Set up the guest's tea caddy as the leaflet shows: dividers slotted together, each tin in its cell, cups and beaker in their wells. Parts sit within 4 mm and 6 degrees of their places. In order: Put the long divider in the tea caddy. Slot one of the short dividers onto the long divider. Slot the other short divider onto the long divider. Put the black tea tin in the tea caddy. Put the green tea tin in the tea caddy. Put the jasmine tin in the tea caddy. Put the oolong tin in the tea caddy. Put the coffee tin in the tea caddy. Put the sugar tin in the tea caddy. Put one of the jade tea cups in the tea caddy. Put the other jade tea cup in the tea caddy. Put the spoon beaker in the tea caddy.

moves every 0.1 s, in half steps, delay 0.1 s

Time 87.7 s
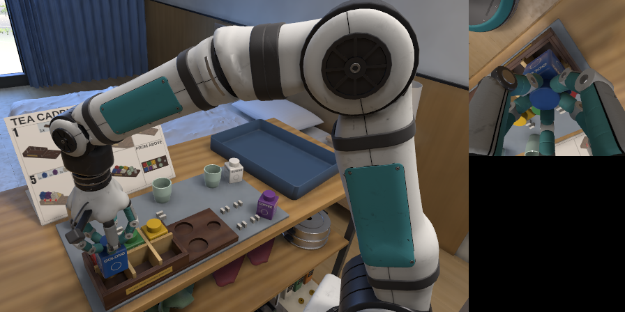C531 R443629364502600504440498580027t500479646i518495644m512516646r487519647l477493646e529523330

hold
R502496501
hold
R502500501503500499500
R502504501
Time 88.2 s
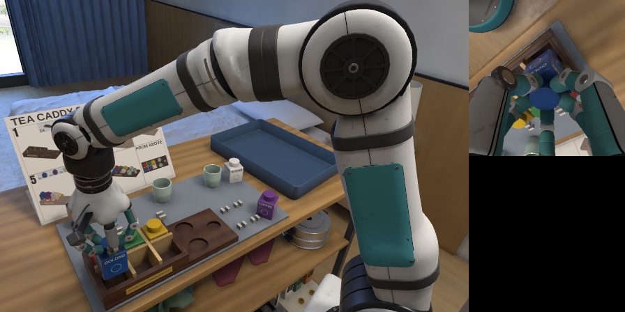C531 R443629364502600504440498580027t500479646i518495644m512517646r487519647l477493646e529523330

R502508501503498499500
R503512499t499532478r522462466l541516466
R503518499
R502524501
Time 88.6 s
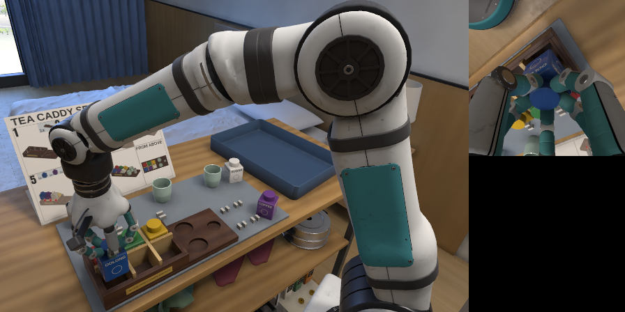C531 R443632364503600506440497580027t500479646i518495644m512517646r487519647l476493646e527524331

R504530501
R504536501t499532478i465507473l541516467
R502536501
R502532501
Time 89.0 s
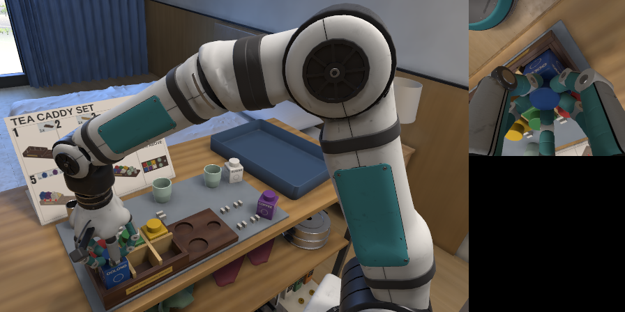C531 R443639364503600506440497580027t500479646i518495644m512517646r486519647l476493646e525525332

R503522499
R504514499
Rt499532478m475471470r522462465l541516466
R502498501
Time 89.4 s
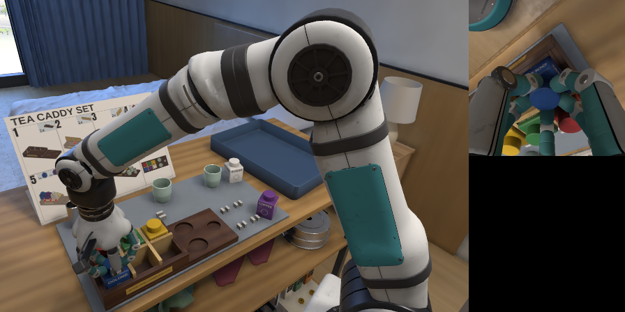C531 R443645364503600506439497580027t500479646i518495644m512517646r486519647l476493646e522526332

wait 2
R502498501t499525484i472506481m480476479r519470476l533513477
Rt500509496i490502495m492491495r507488494l513505494
Rt500499500i500500501m500500501r500500501l500500501
Ri501500500m500501500r499500500l499500500
Rt500500499r500500499
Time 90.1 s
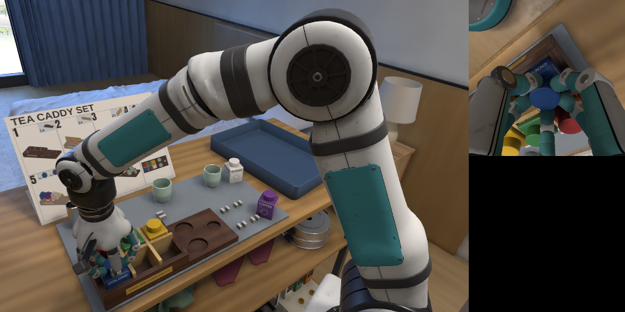C531 R443644364502600506439497580031t500477647i520494645m513518647r486521648l475492648e522526332

Rt500500499i500500499m500500499r500500499l500500499
Rt500498499i502499499m501502499r499501499l498500499
Rt500493500i507497500m505506499r496504499l495498499
Rt500491500i511495501m507509499r495506499l492497499
Rt500494501i509497502m505507501r496504500l495498500
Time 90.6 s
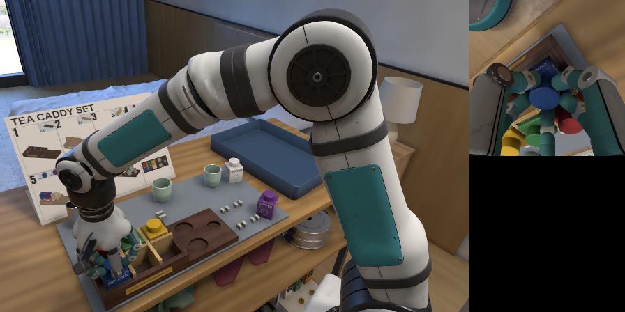C531 R443645364503600506439497580036t500474646i522494645m514520646r484522647l472492647e522526332

Ri505498501m502503501r499502500l499499500
hold
hold
hold
R504484501
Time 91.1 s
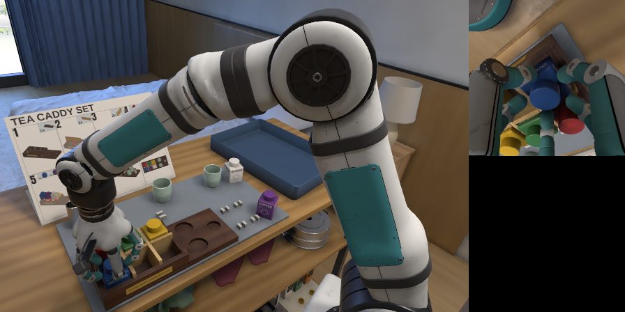C531 R443645364503600506439497580048t500468647i530490646m519526647r481526647l469490646e522526332

R507470504
R522456515500496500500
R540452532500492500500
R563466547500488500500
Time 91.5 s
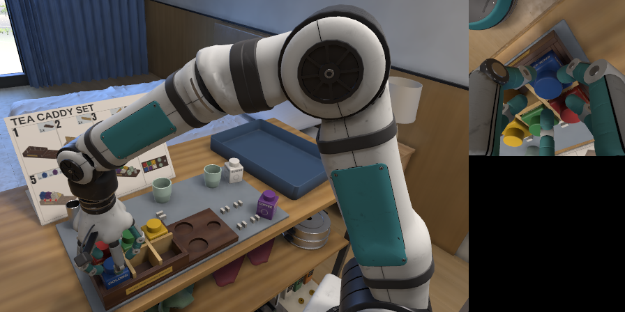C531 R445639366502600506438497579048t500468647i530490646m519526647r481526647l469490646e526524332

R576488558500484500500
R581498563501482498500
R583498564501482498500
R583498564500482500500
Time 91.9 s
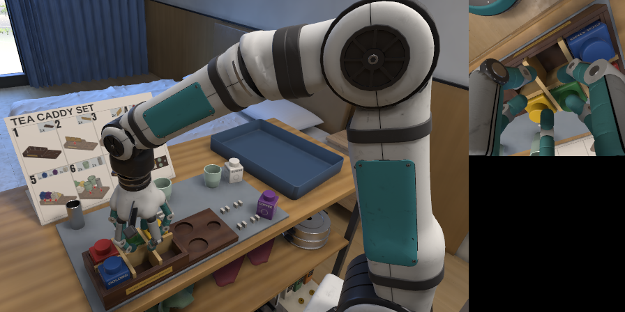C531 R460635378502600506430497571048t500468647i530490646m519526647r481526647l469490646e536521332

R583498562500482500500
R581498561501482498500
R581498561501484498500
R581498563501484498500
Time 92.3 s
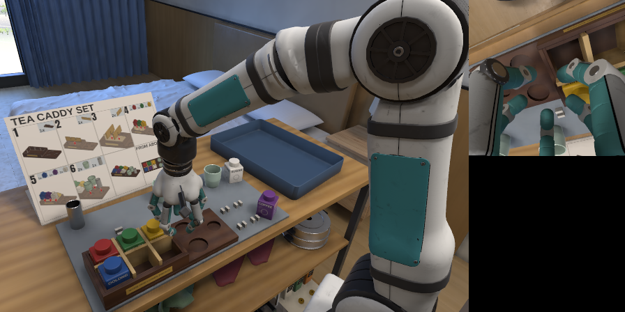C531 R477635391501600506421497561048t500468647i530490646m519526647r481526647l469490646e544519332

R583500564500482500500
R581498563500482500500
R581498563501482498500
R581498563501482498500
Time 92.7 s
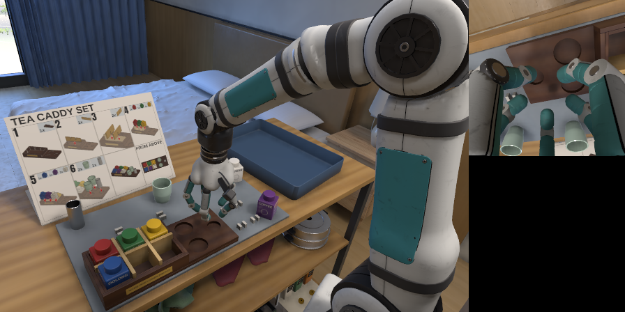C531 R495635405500600505413497550048t500468647i530490646m519526647r481526647l469490646e548519333

R581500563501484498500
R581498563503484499500
R581498561501482498500
R581500561501482498500
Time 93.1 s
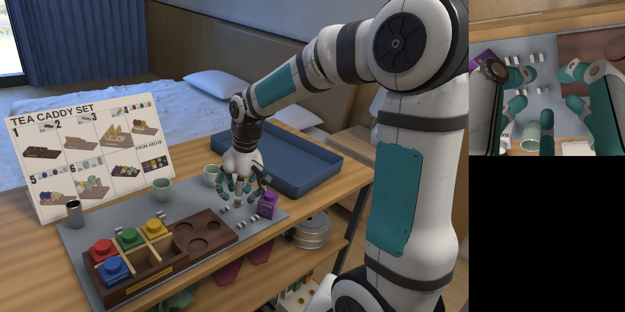C531 R515635421499600505407497536048t500468647i530490646m519526647r481526647l469490646e551520339

R579502563500482500500
R572510556500484500500
R563520547503488499500
R537526528503492499500
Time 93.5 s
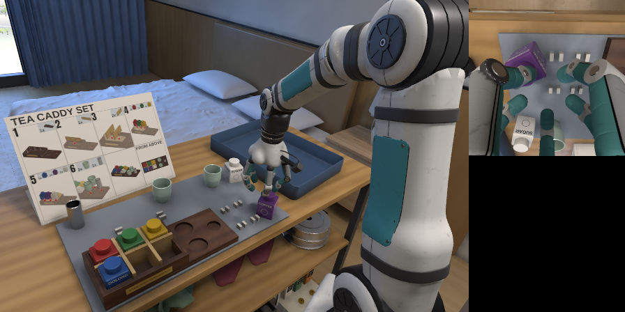C531 R529636432498600504403497525048t500468647i530490646m519526647r481526647l469490646e552521345

R513526511
R502514501
R501504498
hold
